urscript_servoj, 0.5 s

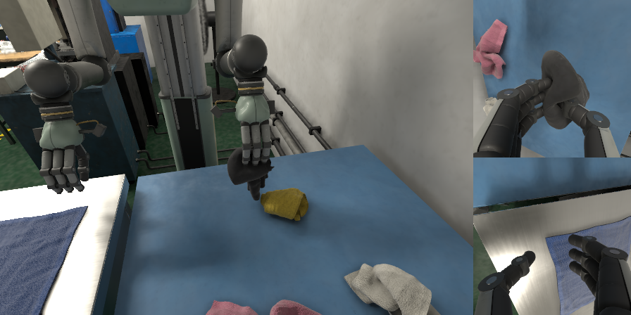R joints 1 2 -14 110 -9 -88 14, 523 -133 981, 37 7 -93, 92 14 37, 50, tips 0 -35 145, 23 32 146, 0 33 147, -23 33 146. L joints -9 -4 11 124 -1 -93 -1, 463 292 1011, 37 5 -93, -91 -16 -38, 11, tips 0 13 145, 23 -10 146, 0 -16 148, -23 -10 146. Torso joints 936. Base. Camera 932 272 1378, -78 -4 -62, -3 100 -2
servoj([0.0127, 0.0341, -0.2450, 1.9215, -0.1545, -1.5438, 0.2509]) # right
rq_move(155) # right
set_thumb([0.000, -0.035, 0.145]) # right
set_index([0.023, 0.032, 0.146]) # right
set_middle([0.000, 0.033, 0.147]) # right
set_ring([-0.023, 0.033, 0.146]) # right
servoj([-0.1614, -0.0652, 0.1923, 2.1707, -0.0205, -1.6158, -0.0103]) # left
rq_move(232) # left
set_thumb([0.000, 0.013, 0.145]) # left
set_index([0.023, -0.010, 0.146]) # left
set_middle([0.000, -0.016, 0.148]) # left
set_ring([-0.023, -0.010, 0.146]) # left
set_torso([0.936])
set_base([0.000, 0.000, 0.0000])

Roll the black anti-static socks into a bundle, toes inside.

servoj([0.0056, 0.0342, -0.2422, 1.9312, -0.1554, -1.5445, 0.2493]) # right
rq_move(154) # right
set_index([0.023, 0.033, 0.146]) # right
set_middle([0.000, 0.033, 0.146]) # right
servoj([-0.1686, -0.0640, 0.1883, 2.1808, -0.0207, -1.6165, -0.0070]) # left
rq_move(255) # left
set_thumb([0.000, 0.007, 0.142]) # left
set_index([0.023, -0.008, 0.145]) # left
set_middle([0.000, -0.008, 0.145]) # left
set_ring([-0.023, -0.008, 0.145]) # left
set_base([0.024, 0.113, 0.1501])
